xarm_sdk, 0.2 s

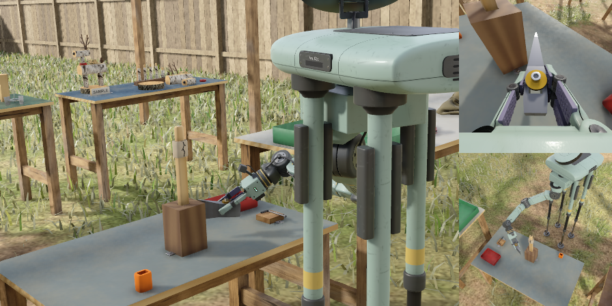R 825 65 96, 21 81 -54, 97 -25 0, 31. Base. Camera -1097 818 784, 90 -37 -24, -39 -92 -4
arm.set_servo_cartesian([824.6, 65.2, 96.0, 179.7, -57.2, 75.8])
arm.set_gripper_position(222)
base.move(0.0, 0.0, 0.0)

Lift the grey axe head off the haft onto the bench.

arm.set_servo_cartesian([831.2, 67.3, 57.1, 179.7, -57.6, 73.7])
arm.set_gripper_position(0)
base.move(-0.1, 0.1, 0.0)
